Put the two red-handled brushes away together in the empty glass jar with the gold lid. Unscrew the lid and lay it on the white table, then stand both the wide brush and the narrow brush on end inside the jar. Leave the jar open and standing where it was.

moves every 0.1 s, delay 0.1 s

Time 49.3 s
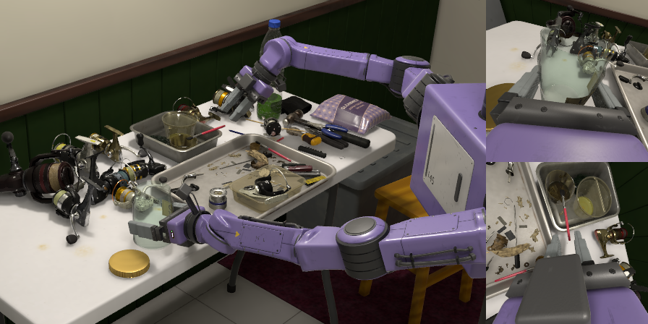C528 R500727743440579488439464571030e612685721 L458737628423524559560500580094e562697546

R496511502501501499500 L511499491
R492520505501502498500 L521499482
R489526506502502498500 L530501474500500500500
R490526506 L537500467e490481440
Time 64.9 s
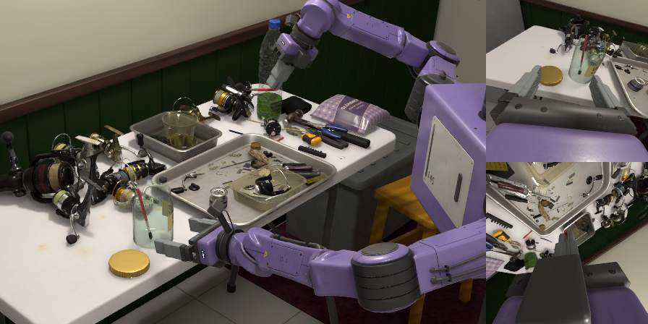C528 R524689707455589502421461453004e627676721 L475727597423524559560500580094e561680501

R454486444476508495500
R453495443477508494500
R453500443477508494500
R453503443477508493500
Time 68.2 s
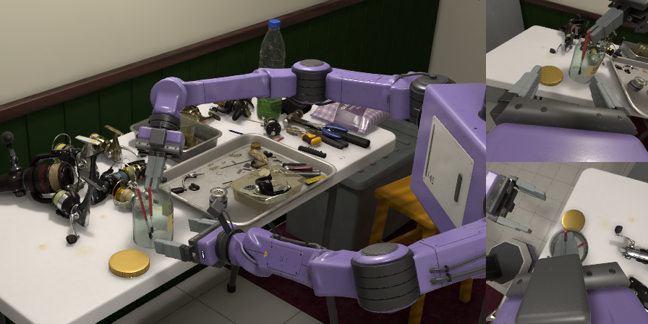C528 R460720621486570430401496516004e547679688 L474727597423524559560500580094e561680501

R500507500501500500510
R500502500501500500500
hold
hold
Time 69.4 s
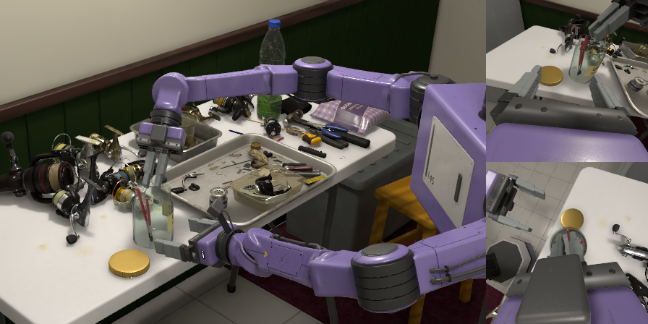C528 R461713625485571431401496516014e549675691 L474727597423524559560500580094e561680501

R509492546500500500540
R509498543500500500540
R507499535500500500535
R505500522
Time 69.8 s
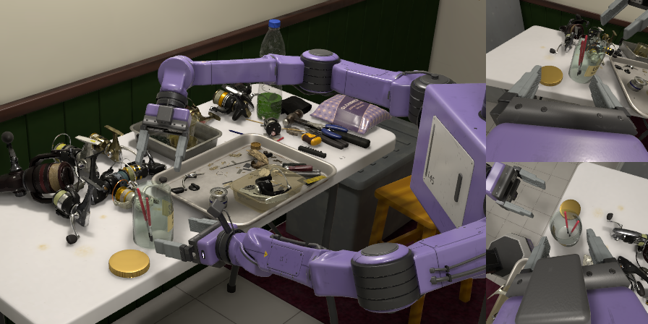C528 R463710638485571431401495516089e553674696 L474727597423524559560500580094e561680501

R502500511
hold
hold
hold
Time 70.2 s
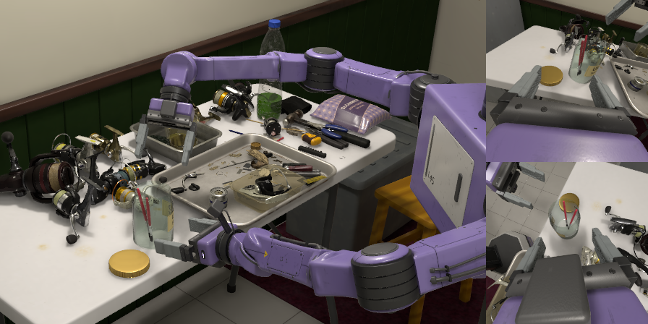C528 R464710643485571431401495516094e554674698 L474727597423524559560500580094e561680501

hold
hold
hold
hold
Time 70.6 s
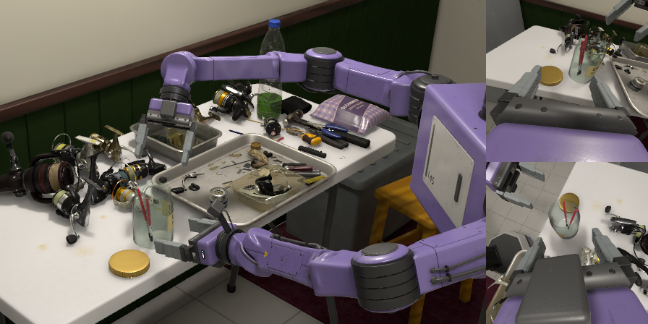C528 R464710643485571431401495516094e554674698 L474727597423524559560500580094e561680501

hold
hold
hold
hold
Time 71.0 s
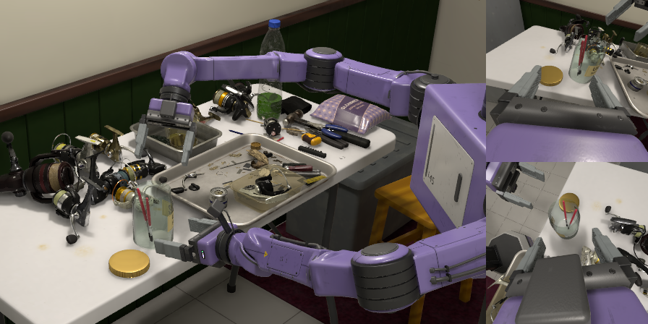C528 R464710643485571431401495516094e554674698 L474727597423524559560500580094e561680501

done
